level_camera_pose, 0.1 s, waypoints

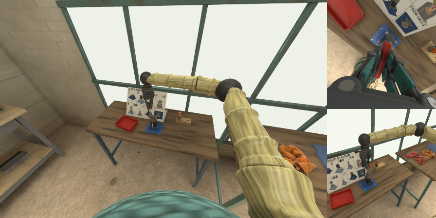R -113 541 680, 0 100 -1, 97 0 23, 14. Camera 820, 0 64 76, 100 0 0
R472635420500600499597500523014

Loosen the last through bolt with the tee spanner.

R472635420500600500599500484000
